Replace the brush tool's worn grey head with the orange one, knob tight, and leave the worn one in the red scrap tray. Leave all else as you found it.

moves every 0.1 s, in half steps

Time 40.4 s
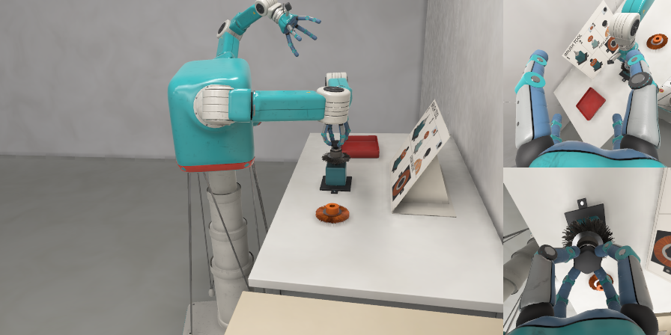C522 R568630621500600499539499408034t500477622i524500622m500524622r477500622e552577551 L551546678566559454450489414126t500573623i573500623m500427623r427500623e474543754

R500490498502394500500
R500490498502394500500
R500490498502394498500
R500490498502394498500
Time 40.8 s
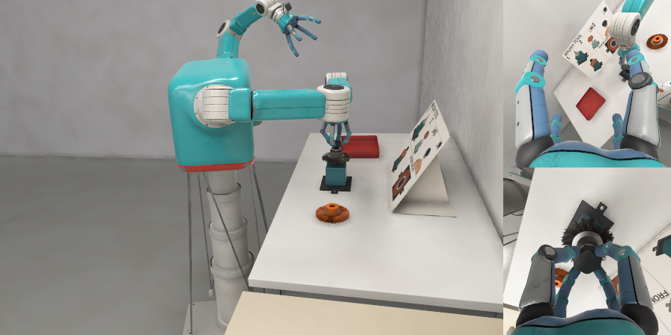C522 R567630621500600500593500463034t500477622i524500622m500524622r477500622e552576551 L551546678566559454450489414126t500573623i573500623m500427623r427500623e474543754

R500490498502394500500
R502490500502394500500e500500500
R502490500502392500500
R500490500502392498500
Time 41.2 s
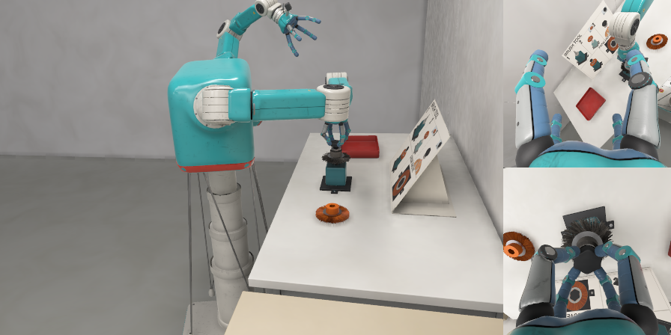C522 R568630621500600500592500540034t500477622i524500622m500524622r477500622e552575551 L551546678566559454450489414126t500573623i573500623m500427623r427500623e474543754

R500490500502394498500
R500488500502394500500
R500492500500400500500
R500498500500438500500
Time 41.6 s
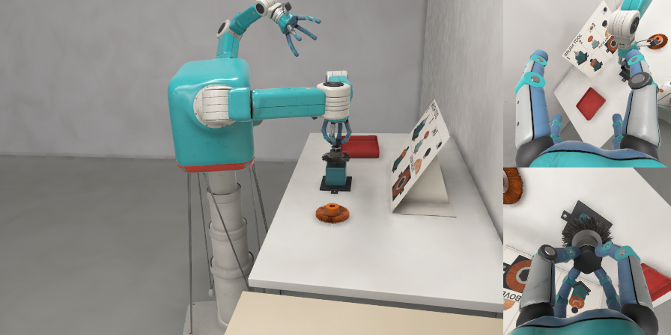C522 R568629621500600500542500591034t500477622i524500622m500524622r477500622e552574550 L551546678566559454450489414126t500573623i573500623m500427623r427500623e474543754

R498500500500476500500
hold
R498498500
hold
hold
R498498500
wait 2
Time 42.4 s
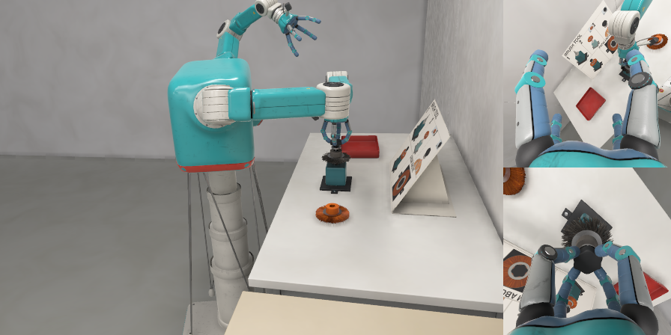C522 R568629621500600500538500593034t500477622i524500622m500524622r477500622e552574550 L551546678566559454450489414126t500573623i573500623m500427623r427500623e474543754

R498474500
R492452496
R471454474
R453472453
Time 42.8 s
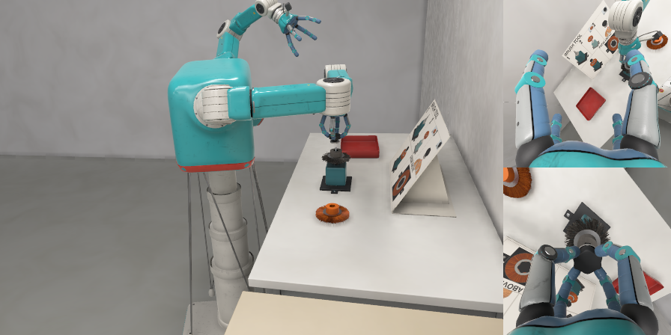C522 R565623619500600500538500593033t500477622i524500622m500524622r477500622e553570548 L551546678566559454450489414126t500573623i573500623m500427623r427500623e474543754

R464488462
R487494485
Le510508503
hold
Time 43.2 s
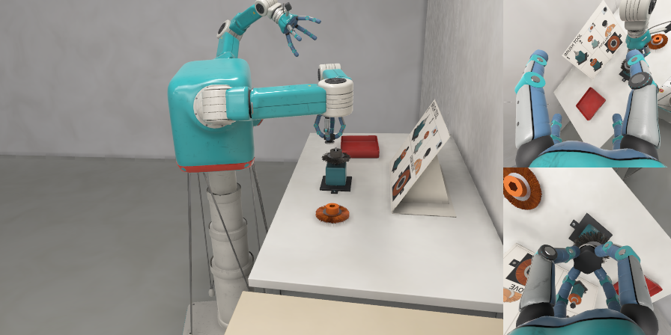C522 R561621614500600500538500592033t500477622i524500622m500524622r477500622e553570542 L551546678566560454450489414126t500573623i573500623m500427623r427500623e475544755

R498498500 L498496498e520516505
L498498500e528522508
Le536528508
Le542532506
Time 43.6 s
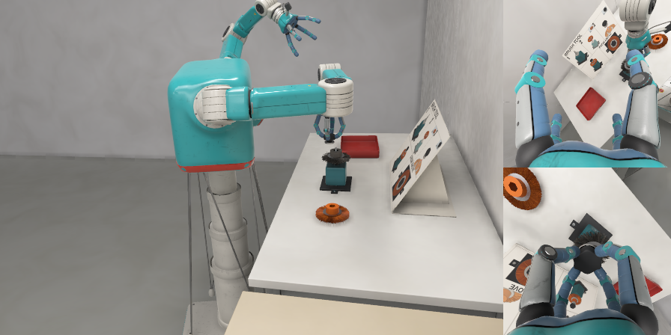C522 R561621614500600500538500592033t500477622i524500622m500524622r477500622e553569542 L551546678566559454450489414126t500573623i573500623m500427623r427500623e480548756

R492498492 L502502496t500495500i495500500m500505500r505500500e550534503
R466500466 L515516479502498502500t500488500i488500500m500512500r512500500e558520495
R439506440 L530532462504498504500t500488500i488500500m500512500r512500500e573510486
R430516428 L541546442506500506500t500490500i489500500m500511500r511500500
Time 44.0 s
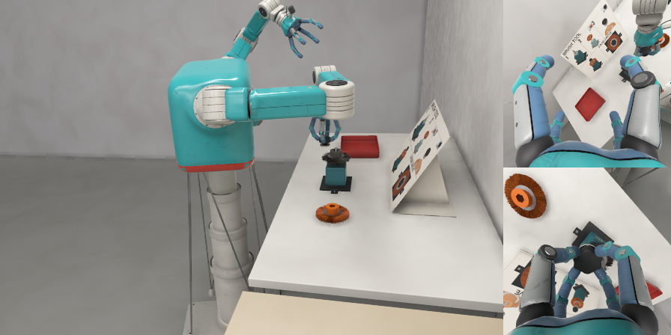C522 R554622608500600500538500592033t500477622i524500622m500524622r477500622e552570535 L554550674565561455451489414111t500562623i562500624m500438624r438500624e493552755

R432530430 L548560433508500508500t500494500i489500500m500511500r511500500
R439552440500500500500 L546570429508498508500t500495500i489500500m500511500r511500500
R449570451 L538572428508498506500t500495500i489500500m500511500r511500500
R458582462 L530574430508500506500t500494500i489500500m500511500r511500500
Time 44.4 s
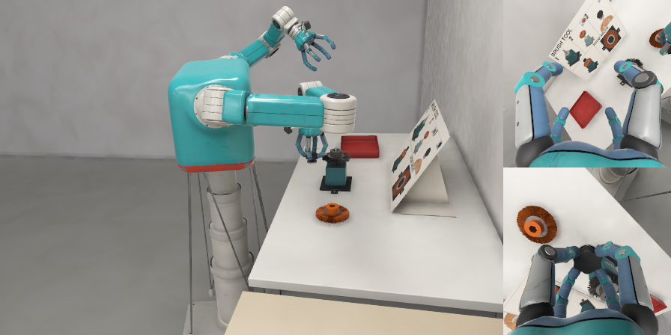C522 R541633594500600500538500592033t500477622i524500622m500524622r477500622e550577523 L564565659561568459452491413092t500555624i550500623m500450623r450500623e517557745

R466590468 L522578431506500506500t500493500i489500500m500511500r511500500
R472592472 L516582433506498506500t500492500i495500500m500505500r505500500
R475590477 L510584432506498506500t500491500i495500500m500505500r505500500
R483584483e479562489 L502586436508500506500t500491500
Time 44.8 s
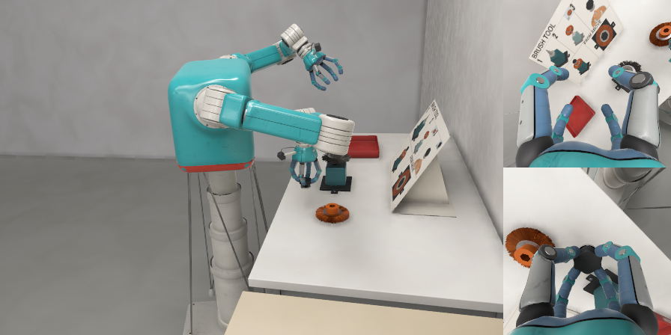C522 R536651589500600500538500593033t500477622i524500622m500524622r477500622e546589518 L568581646558572463453493412076t500547624i542500624m500458624r458500624e532565733

R490574491e482554497 L493588440508500506500t500501499
R494554498 L485590445506500506500t500491498i482500496m500518496r518500496
R498532500500502498500t500521488i468501481m500467480r532501481 L479590447508498508500t500497500i499500500m500501500r501500500
Rt500507497i489500496m500489496r511500496 L475590450511498513500t500488499i487500497m500513497r513500497
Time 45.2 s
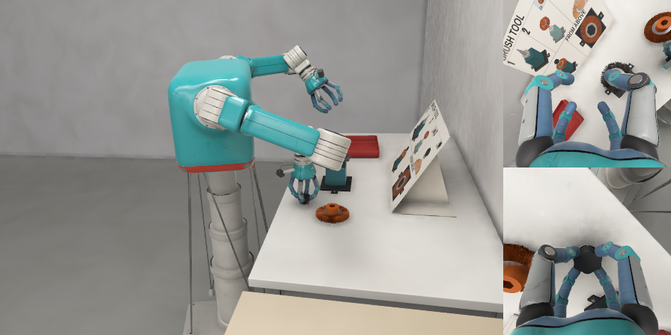C522 R534665587500600500538500593033t500477622i524500622m500524622r477500622e543597517 L566601633555577466453495412059t500540623i533500622m500467622r467500622e542576720

Rt500499500i501500500m500501500r499500500 L478588457515500521500t500500501i507500501m500493501r493500501
Rt500498500i502500500m500502500r498500500 L494576466522500535500r494500501
Rt500497500i503500500m500503500r497500500 L512562471529500548500
Rt500496500i504500500m500504500r496500500 L523546475531500554500t500502500
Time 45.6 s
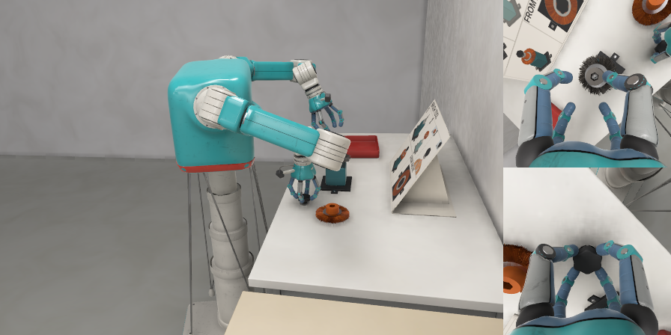C522 R534666587500600500539500592039t500474622i527500622m500527622r474500622e543598517 L564621624533593481455498411061t500538623i537500623m500463623r463500623e547581706

Rt500492501i507500501m500507501r493500501 L525536481529500552500i502500500m500498500r498500500
Rt500494501 L521526487524500543500
Rt500496501 L515516491516500531500
L506506494509500515500
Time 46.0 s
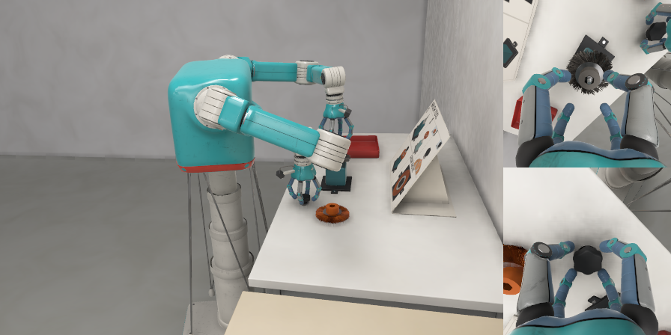C522 R534666587500600500539500592052t500467623i533500623m500533623r468500623e543598517 L568628621501600499455499411063t500538623i538500623m500462623r461500623e550580692

hold
Rt500499500r499500500
hold
hold
hold
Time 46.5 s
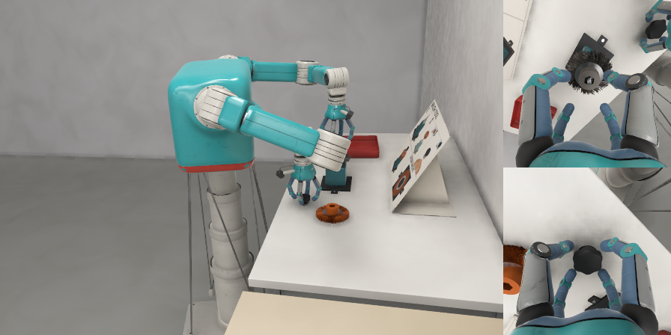C522 R534666587500600500539500592054t500466623i533500623m500534623r467500623e543598517 L568628621500600500455500411063t500538623i538500623m500462623r461500623e551580691

L498496500
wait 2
R498492500t500499500i501500500m500501500r499500500 L498500500
R498472500t500495500i505500500m500505500r495500500 L494516502
R500448498 L492534504
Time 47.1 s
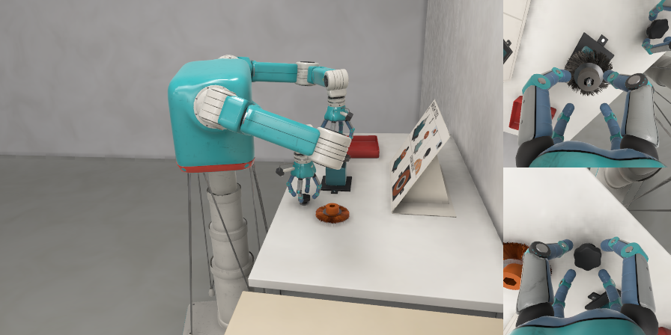C522 R534664587500600500539500592056t500465623i534500623m500535623r465500623e544596517 L567629621500600500455500411063t500538623i538500623m500462623r461500623e551581691

R513440483500510500500 L494542502
R526448465500522500500 L494540502t500497500i497500500m500503500r503500500
R539468444500532500500 L496534500t500493499i490500499m500510499r511500498
R550486433500540502500i501500500 L498524500t500497500i497500500m500503500r503500500
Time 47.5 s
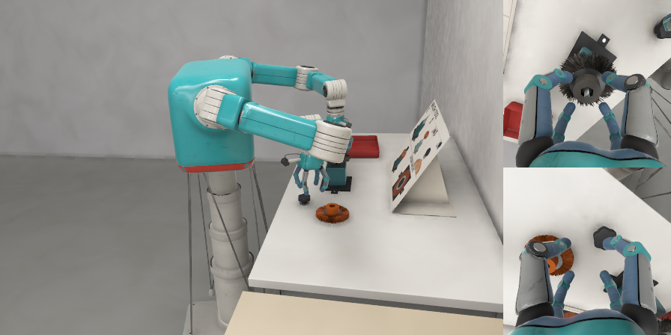C522 R541654578500600500555500584063t500461623i538500623m500538623r462500623e543589509 L567639622500600500455500411055t500534623i534500623m500466623r467500623e550586692

R554494427500544502500 L498514500t500491500i491500500m500509500r509500500
R552494427498544500500 L498506500t500489501i489500501m500511501r511500501
R544496438498536500500 Lt500488500
R533496456500528500500 Li493500499m500507499r507500499
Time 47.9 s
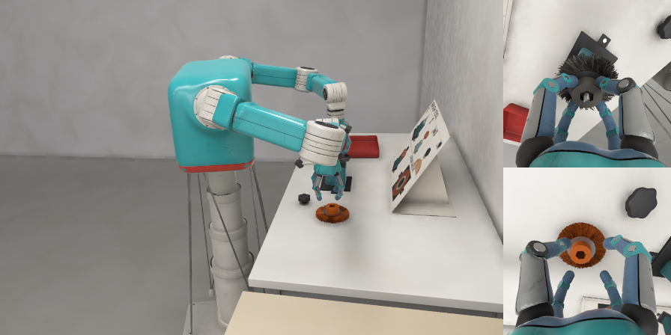C522 R551653566500600500575500566064t500461623i538500623m500538623r462500623e536585496 L566641622500600500455500411038t500525624i526500624m500474624r474500624e549587692

R517496475 Lt500487494i482500492m500518492r518500492
Lt500475486i466500478m500534478r534500478
R500498500 Lt500471481i461500472m500539472r538500472
Lt500477487i468500480m500532480r532500480
R498500500 L498492500
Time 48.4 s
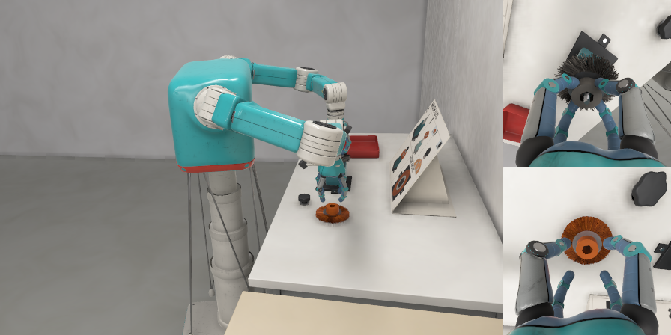C522 R553653562500600500579500561064t500461623i538500623m500538623r462500623e535584494 L566641622500600500455500411034t500523623i524500622m500476622r477500622e549587692

R500514500500502498500 L498472500r531500481
R500530500 L498446500
R500536500498500500500 L498430500
R500534498t500503500i497500500m500497500r503500500 L500426504
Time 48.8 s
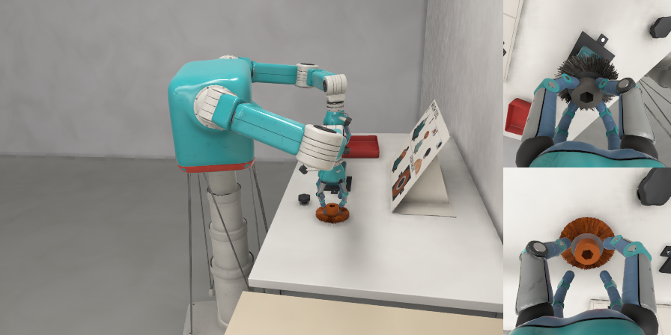C522 R553658562500600500580500561064t500461623i538500623m500538623r462500623e535587495 L567634622500600500455500411034t500523623i524500622m500476623r477500622e550582692

R500528500t500507499i489500498m500489498r510500498 L509432523496500496500t500474485i464500476m500536476r535500477
R498522500t500503500i497500500m500497500r503500500 L517444545493500488500t500472481i461500471m500539471r538500472
R498512502t500509500i491500500m500491500r509500500 L528470570488500469500t500469479i459500467m500542467r541500468
R498504502t500511501i489500501m500489501r510500501 L533494582483498451500e464514612
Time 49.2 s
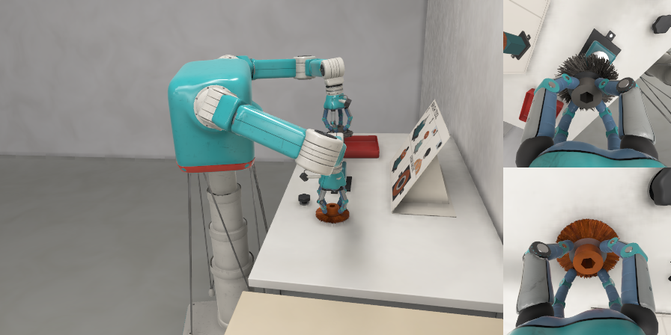C522 R554664562500600499579500561053t500466623i533500623m500533623r467500622e534590496 L570621628507600496455500411034t500523622i524500622m500476622r477500622e549576703

R498500500t500511500r511500500 L533508584481498441500
Ri493500499m500493499 L531512580486500437500i459500468
Rt500511494i482500491m500482491r517500492 L533518582493498442500
Rt500524486i466500477m500465477r533500478 L537522588501496452500
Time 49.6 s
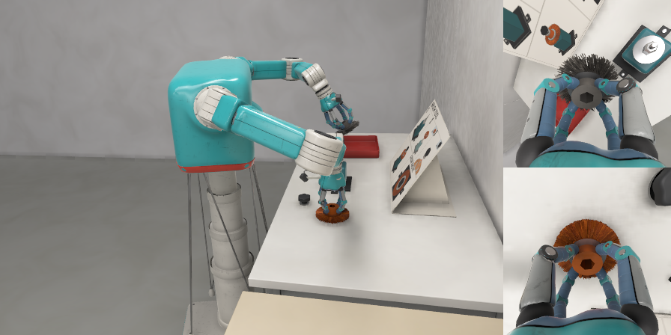C522 R554664562500600499579500561038t500475624i526500624m500526624r474500624e534591496 L578623646548586485457509410033t500523622i524500622m500476622r477500622e537582726

Rt500532478i457500465m500457465r542500466 L543526595508496470500
Rt500526484i463500474m500463474r536500475 L545530595513496487500
Rt500521488i469500481m500468481r531500482 L545536593516494497500
L545540591516494507500
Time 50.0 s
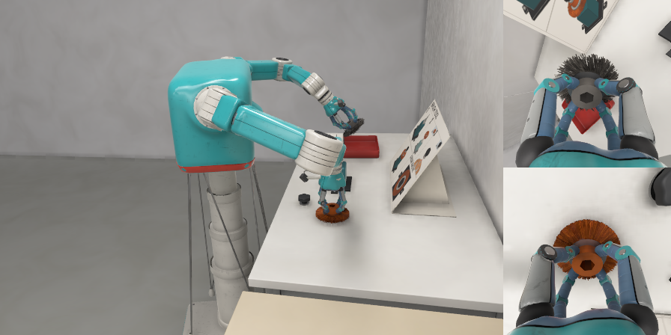C522 R554664562500600499579500561034t500477622i524500622m500524622r476500622e534591496 L588630666564577492463522410033t500523622i524500622m500476622r477500622e527583738

Rt500521489 L543540589514496527500
L543538587511496547500
L542534578507498560500
L538532570502500562500
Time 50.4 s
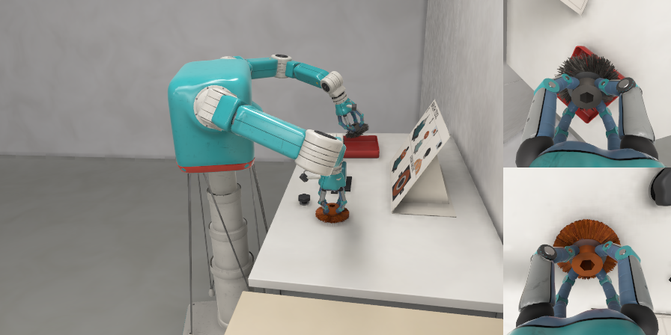C522 R554664562500600499579500561034t500476622i524500622m500524622r476500622e534591496 L598641687538593502459519411033t500523622i524500622m500476622r477500622e528579737

L534528564499500554500
L533528562495500546500
L529530558496500536500
L519536545499500520500
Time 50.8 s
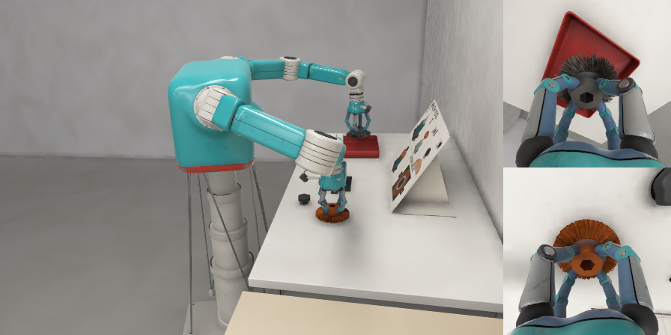C522 R554664562500600499579500561034t500476622i524500622m500524622r476500622e534591496 L605648700503600500455501411033t500523622i524500622m500476622r477500622e537582726

L510534529500500508500
L503518514
L500502504
hold
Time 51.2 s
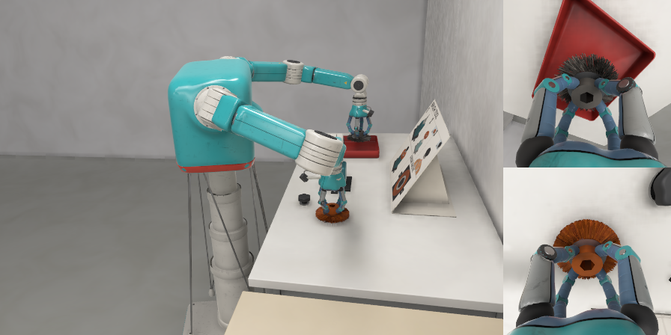C522 R554664562500600499579500561034t500476622i524500622m500524622r476500622e534591496 L606653704499600499455499411033t500523622i524500622m500476622r477500622e538584723

hold
R498472500 L500514498502500498500
R498448500 L502534494
R500432502 L500546494
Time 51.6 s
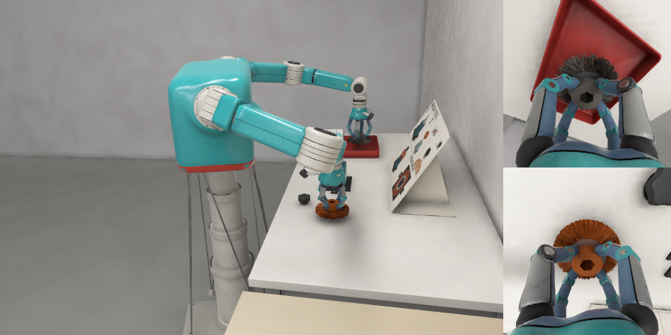C522 R554661562500600499579500561034t500476622i524500622m500524622r476500622e535588495 L607656703500600500455500411033t500523622i524500622m500476622r477500622e539586722

R500428508t500523488i467500479m500466479r533500480 L500544498
R505422526500496498500t500526485i463500475m500463474r536500475 L498534500
R509420547502494496500t500528482i460500470m500460469r539500470 L498520500t500476486i466500478m500534477r534500478
R512424563502492494500t500530481i459500468m500459467r540500468 L498508500t500491497i487500495m500514495r513500495
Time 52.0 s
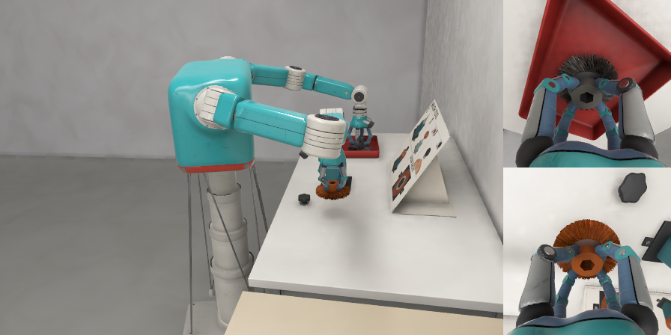C522 R555644568502600500578499563034t500476622i524500622m500524622r476500622e538580498 L607665703500600500455500411033t500523622i524500622m500476622r477500622e539591719

R514428573505490490500 Lt500501500i501500500m500499500r499500500
R517432581507490486500m500459468r540500469 L498498500t500502500i502500500m500498500r498500500
R517438583507488484500 Lt500503500i502500500m500497500r497500500
R519446589505488490500 Lt500503500i503500500m500497500r497500500
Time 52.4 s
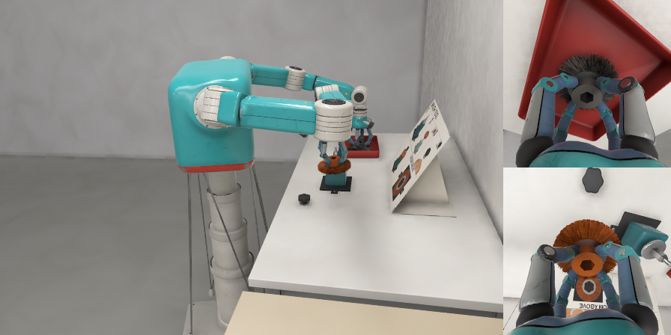C522 R559630584511599504572489568034t500477622i524500622m500524622r477500622e546574510 L607665703500600500455501411039t500526623i527500623m500473623r474500623e539591719

R521456593502488496500 Lt500508500i507500500m500493500r492500500
R522470597498486506500 Lt500506500r493500500
R524480602493486514500
R522486601493486516500
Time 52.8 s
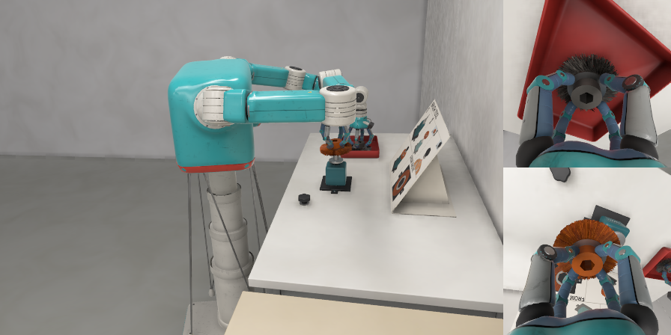C522 R564623605507600503565493575034t500477622i524500622m500524622r477500622e552571532 L607666703500600500455501411052t500533623i533500623m500467623r467500623e539591719

R521492595493488512500
R516506571496490506500 Lt500501500
R508518543498494502500
R503514516
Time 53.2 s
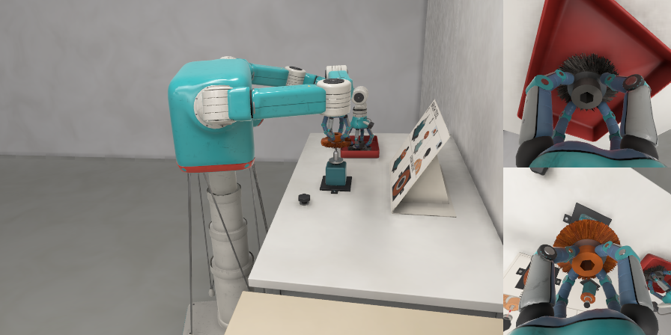C522 R567624620500600500560500580034t500477622i524500622m500524622r477500622e552572550 L607666703500600500455500411053t500533623i533500623m500466623r466500623e539591719

hold
hold
R498498500
R498500500500500500500 L498492500
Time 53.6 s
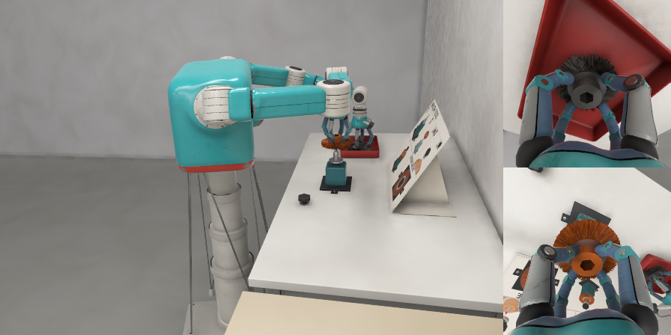C522 R568626621501600500560500580034t500477622i524500622m500524622r477500622e552572551 L607665703500600500455500411054t500534623i533500623m500466623r466500623e539591719

R498508500 L498474500
R496516498 L498452500
R496522498 L496436500500500496500
R498524500 L490430499502500492500
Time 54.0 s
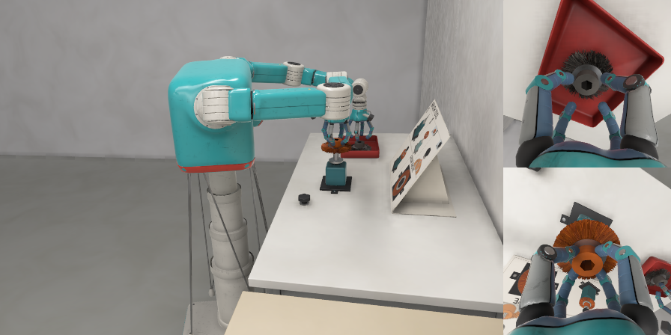C522 R568630621500600500560500580034t500477622i524500622m500524622r477500622e552574550 L607655703502600501455502411054t500534623i533500623m500466623r466500623e538586723

R498522500 L480434501505500480500
R496520500 L468442502506500466500
R496512500 L456448501507500456500
R498504500 L448450499509500450500
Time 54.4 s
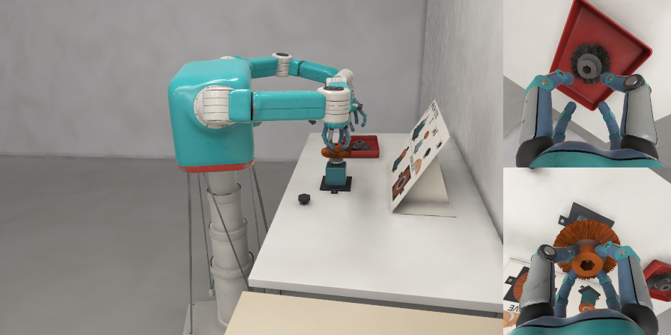C522 R568634621500600500560500580034t500477622i524500622m500524622r477500622e552577550 L600644703528596506458518411054t500534623i533500623m500466623r466500623e528578737

L446452495511500447500
L446454495509500446500
L454460495507500454500
L466468496506500466500
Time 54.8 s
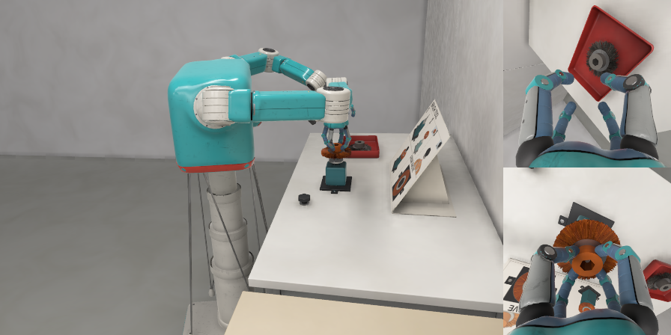C522 R568635621500600500560500580034t500477622i524500622m500524622r477500622e552577551 L591634703560579512468537413054t500534623i533500623m500466623r466500623e514574749

L480480497505500480500
hold
L498498500500500498500
hold
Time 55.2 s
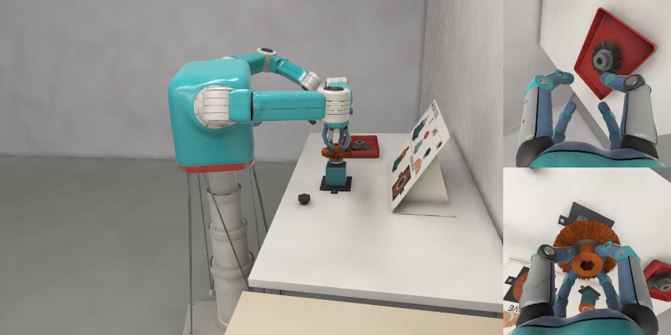C522 R568635621500600500560500580034t500477622i524500622m500524622r477500622e552577551 L590633703565575513470541414054t500534623i533500623m500466623r466500623e511574750

hold
R498508500 L498496500
R498520500
R498526500
